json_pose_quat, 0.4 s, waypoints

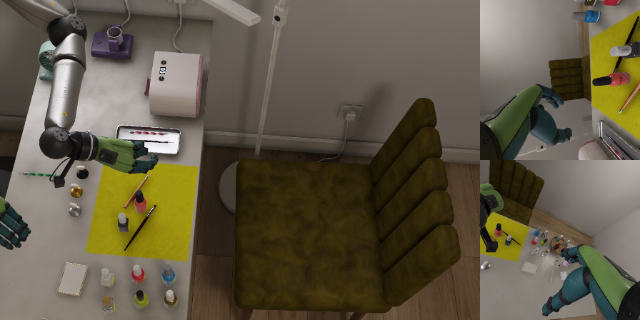R 580 -167 305, 0 0 -100, 98 22 0, 96, tips 15 -12 123, 21 106 124, 4 106 125, -13 107 122, -28 104 102. L 641 188 171, 2 79 -62, -100 -2 -5, 50, tips 15 -14 124, 23 -79 125, 6 -79 125, -10 -40 66, -21 -39 59. Camera 1240 -372 1509, -25 45 -86, 81 58 6
{"right": {"position": [0.580, -0.167, 0.305], "rotation": [0.000, -0.625, -0.780, 0.000], "gripper": 0.096, "thumb": [0.015, -0.012, 0.123], "index": [0.021, 0.106, 0.124], "middle": [0.004, 0.106, 0.125], "ring": [-0.013, 0.107, 0.122], "little": [-0.028, 0.104, 0.102]}, "left": {"position": [0.641, 0.188, 0.171], "rotation": [0.322, -0.649, 0.623, 0.294], "gripper": 0.050, "thumb": [0.015, -0.014, 0.124], "index": [0.023, -0.079, 0.125], "middle": [0.006, -0.079, 0.125], "ring": [-0.010, -0.040, 0.066], "little": [-0.021, -0.039, 0.059]}}

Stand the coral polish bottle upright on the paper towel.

{"left": {"position": [0.634, 0.203, 0.173], "rotation": [0.321, -0.650, 0.622, 0.297], "thumb": [0.015, -0.015, 0.124], "index": [0.023, -0.080, 0.125]}}
